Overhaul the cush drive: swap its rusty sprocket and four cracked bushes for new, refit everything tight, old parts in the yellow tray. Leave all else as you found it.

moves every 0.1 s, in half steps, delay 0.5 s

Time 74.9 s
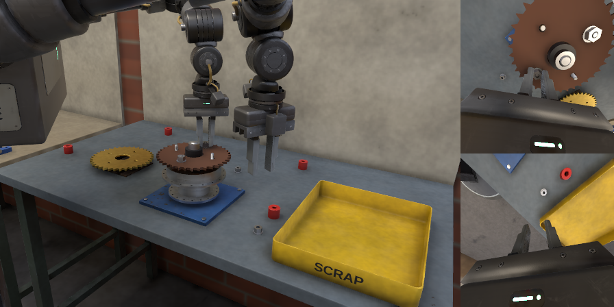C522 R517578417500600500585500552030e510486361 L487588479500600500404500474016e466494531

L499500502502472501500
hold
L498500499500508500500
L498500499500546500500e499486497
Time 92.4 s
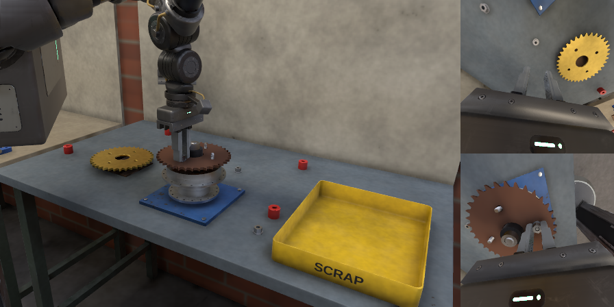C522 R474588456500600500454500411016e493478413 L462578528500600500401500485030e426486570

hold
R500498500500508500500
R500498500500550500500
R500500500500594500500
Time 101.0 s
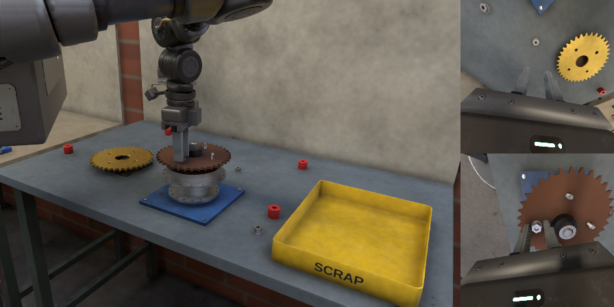C522 R474588456500600500539500592026e501494408 L463578528500600500401500485030e426486570

hold
hold
hold
hold
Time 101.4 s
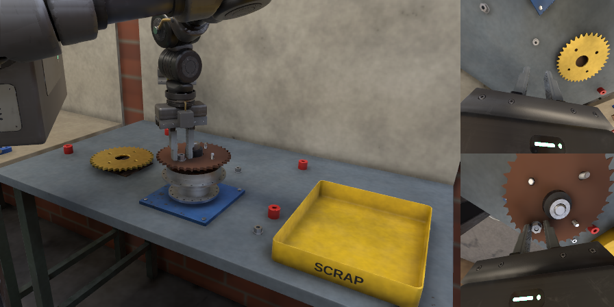C522 R474588456500600500596500529026e501493408 L463578528500600500401500485030e426486570

R500500500500454500500
R500500500500406500500e495480502
R500500500500384500500
R500500500500384500500
R502498501500384500500e491476505
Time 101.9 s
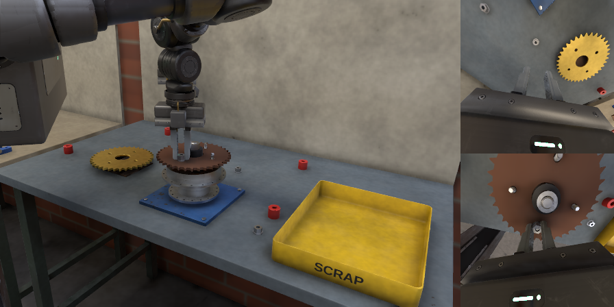C522 R473588456500600500600500497016e501495408 L462578528500600500401500485030e426486570

R502498501500384500500
R502500501500384500500
R502500501500386500500e488476508
R502500501500384500500
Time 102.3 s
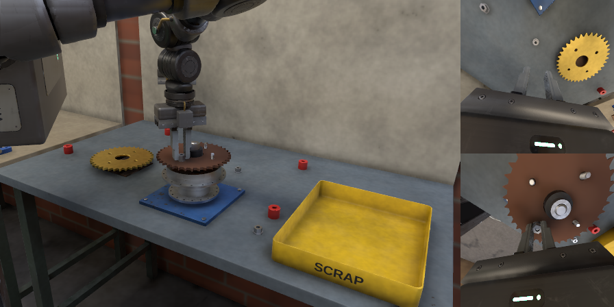C522 R473588456500600500587500548016e500492409 L462578528500600500401500485030e426486570

R502500501500382500500
R503500503500384500500
R503500503500384500500e484476511
R503500503500384500500
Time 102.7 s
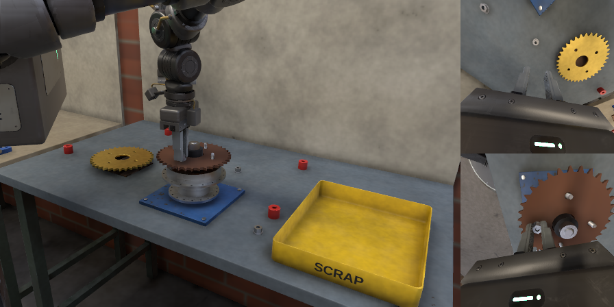C522 R473588456500600500522500597016e499488410 L462578527500600500401500485030e426486570

R500500504500384500500
R500500504500384500500
R500500504502382501500
R500498504502382501500e495494502
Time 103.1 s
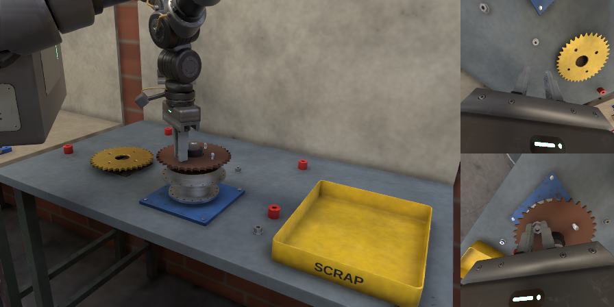C522 R473588456500600500442500582016e497483411 L462578527500600500401500485030e426486570

R500498504500386500500
R498500504500386500500e497496501
R498498504502390501500e506508496
R498496504501428503500
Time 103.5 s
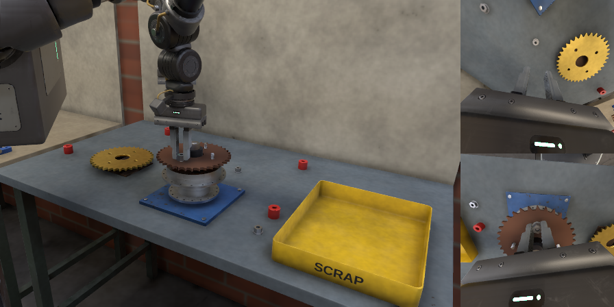C522 R473588456500600499401500513016e494479413 L462578527500600500401500485030e426486570

R499494502
R499494502500496500500
hold
hold
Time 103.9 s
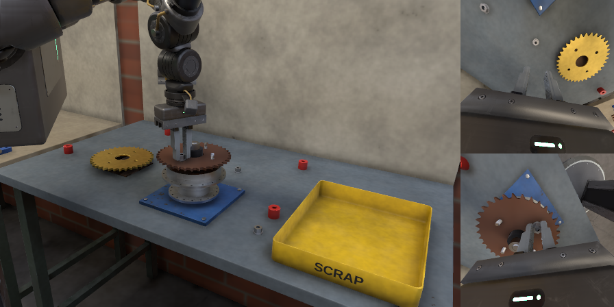C522 R474588456501600500424500435016e492477414 L462578528500600500401500485030e426486570

hold
R500466500500512500500 L521496452494502499515
R504436495500528500500 L539494406488502497529
R532440468502560501500 L549492384486500498500e575492450
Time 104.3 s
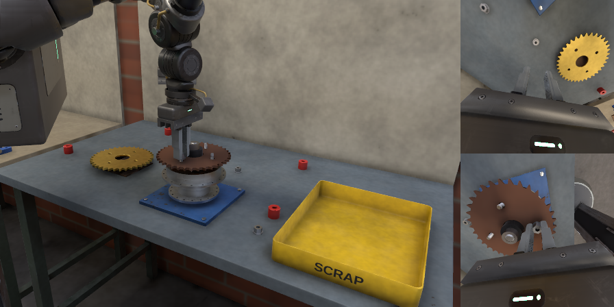C522 R473587456500600500449500414016e493477413 L463578528500600500401500485030e426486570

R562466433500588500500 L550494382484500497530e571498448
R583486412500602500500 L547512389482500496500e563518456
R588498405500602500500 L538538408482500496500e554540467
R586504409500602500500 L522558446486500498500e535552485
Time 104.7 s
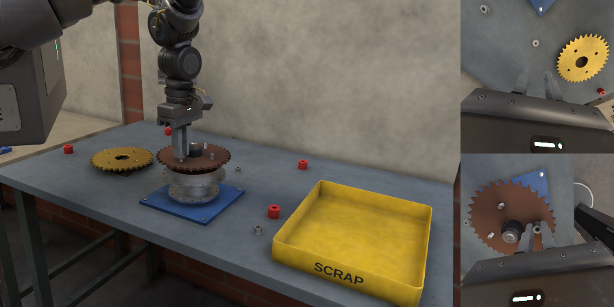C522 R473585456500600499446499416016e493476412 L464578525500600498401500486030e428486569

R582506414498602499500 L505564483490500498500e511552505
R573522423498604499500 L497552501
R561542435498604499500 L499534502
R547576448498602499500e528564460 L500520500
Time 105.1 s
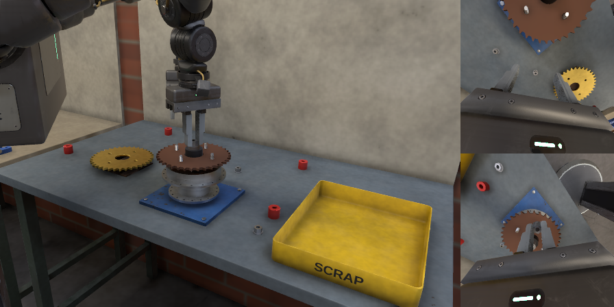C522 R484576445500600500410500457016e499471396 L473578501502599487401500486070e443486558

R534604463501600498500e528586482 L500512500
R517622481501592498500e526602496
R504624495501584498500e519608511 L499502502
R499610502499568497500
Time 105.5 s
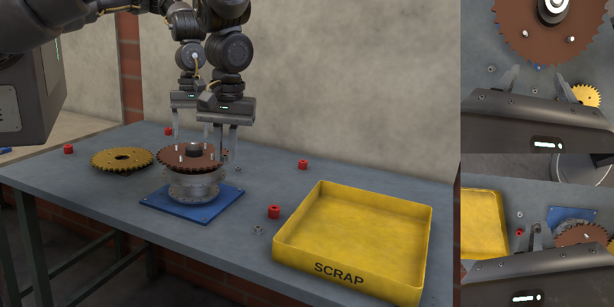C522 R501578427499600500405499530016e506475374 L476590494503598480401500486070e447496556

R498588504501552498500
R497560501501530498500
R498536499e501540498
R499520502e500530496
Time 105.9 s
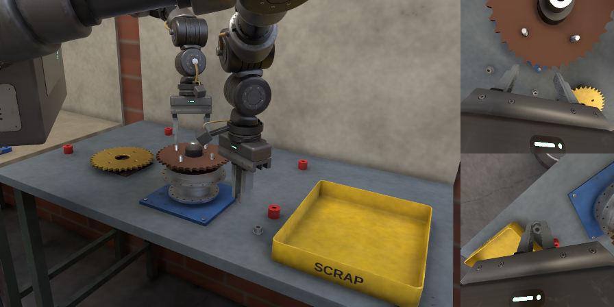C522 R508598418499600500448500585016e512492369 L476592494503598480401500486070e448498556

R499512502500498500514e501526494
hold
hold
hold
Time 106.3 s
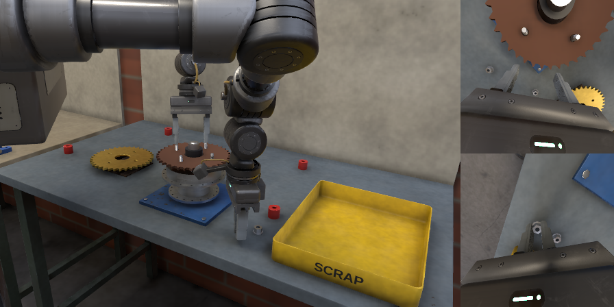C522 R508617418500600500484500599016e513509371 L476593494503598480401500486070e448498556

hold
hold
R500468500502508501500
R500434500504518502500
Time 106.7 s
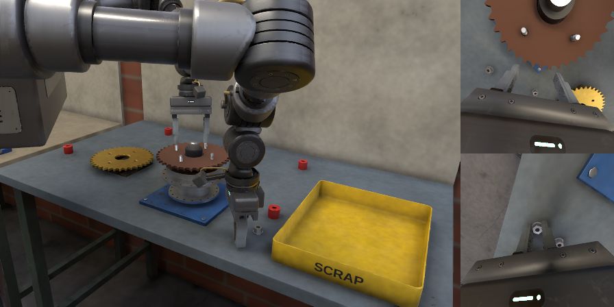C522 R508620418500600499484501599026e513514370 L476593494503598480401500486070e448499557

R500402500505538502500
R497386503507558503500
R498376505507570503500e492420459
R492378509508574506510e487422464 L500500500
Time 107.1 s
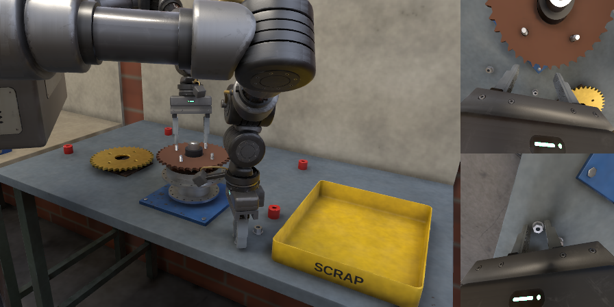C522 R508619418500600500484500599030e513514370 L476592494503598480401500486070e448498557

R473392527509582508500e488436484
R449412547509588510523
R425444565508586512500
R413478578509578515516
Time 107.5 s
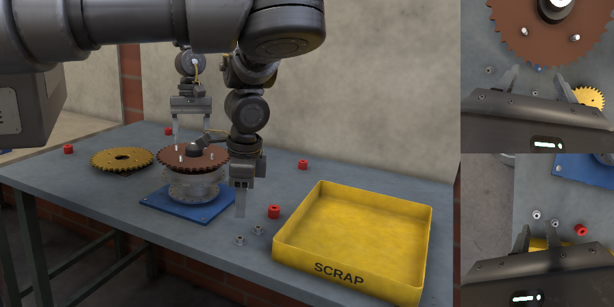C522 R508598419500600505516496599030e513503363 L476592494503598480401500486070e448498557

R413514578509576515500
R427540566507572514500e503538573
R456560540505556513500e506554546
R483566514504538511500e509562515
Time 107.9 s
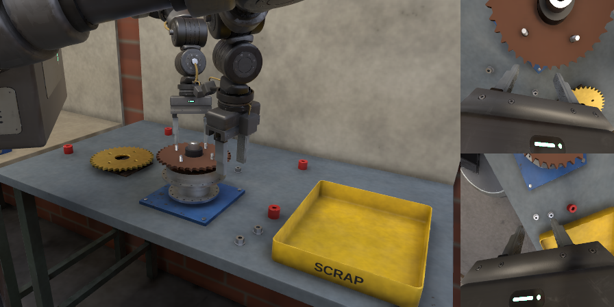C522 R501577426499599512569492572057e511489360 L476592494503598480401500486070e448498557

R498554499504520506500e509548495
R502536496
R501520498
R499510502
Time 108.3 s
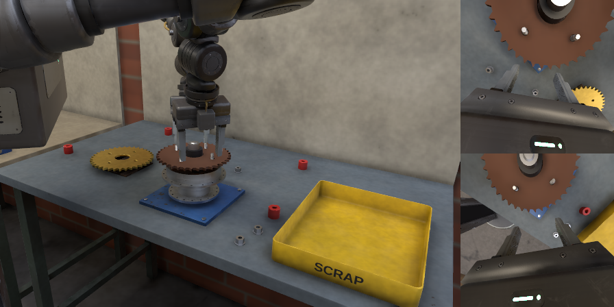C522 R485581441498598519596497527070e511493374 L476593494503598480401500486070e448499557

R499504502
hold
R501500498
hold
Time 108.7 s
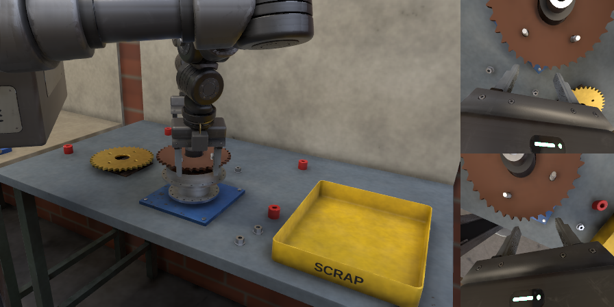C522 R484592441496598521599501514070e512502376 L476592494503598480401500486070e448498556

hold
R498500505 L501500494
R497500512 L503500488
R497500516 L503500484498500499500
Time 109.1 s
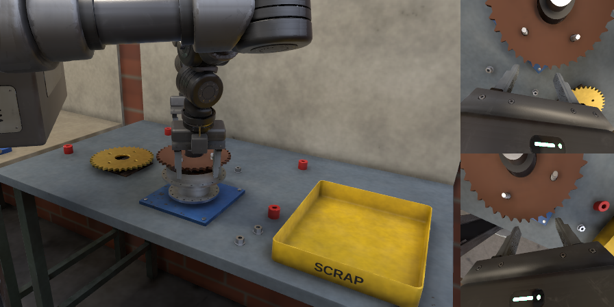C522 R484593441496598521599500515070e512504376 L476593494503598480401500486070e448498556

R497500516 L503500484
R497500516 L501500483
R497498516501502498500 L504500482
R496498518
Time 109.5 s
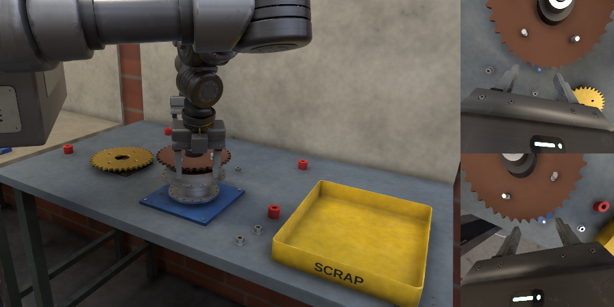C522 R484592442496598521599500515070e512504377 L476592493503598480401500486070e448498556

L504498482496500500500
hold
R496498518506500501500
hold
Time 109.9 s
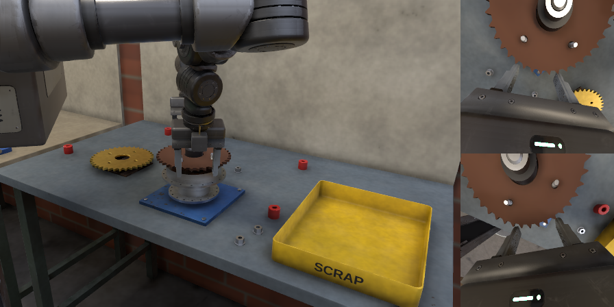C522 R484593444497598519599501515070e512504380 L476593491503598481401500486070e450499555

hold
R496488518 L504488482
R496478518 L504478482
R496470518 L504472482
R496466518 L502468481
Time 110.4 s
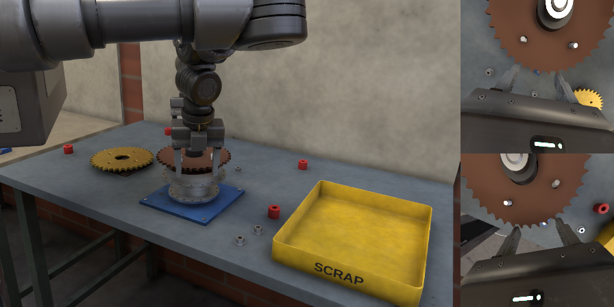C522 R484593444497598518599500515071e512503381 L476593491503598482401500486070e451498554

R497456516 L502456481
R497442516 L502444481
R496430518 L504432482
R495424517 L504426482e481450498
R495434517e489450491 L502434481
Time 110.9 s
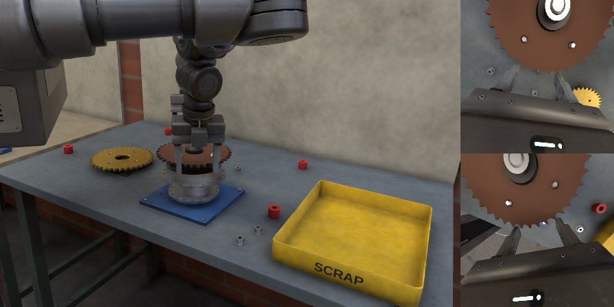C522 R484590444497598518599500515071e512501381 L477590491502598482401500486070e450496554

R495450517 L502450481
R496470518 L504470482
R498488519
hold
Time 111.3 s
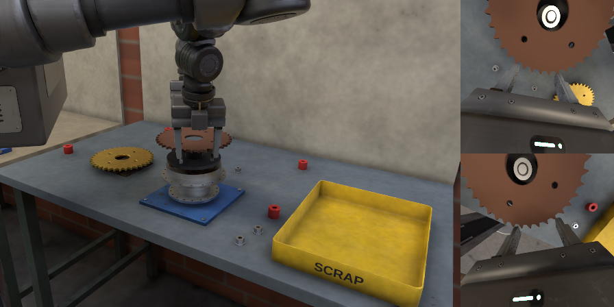C522 R484580444497598517599500515071e511493379 L477580491502598482401500485070e448489554

hold
hold
hold
B501500500
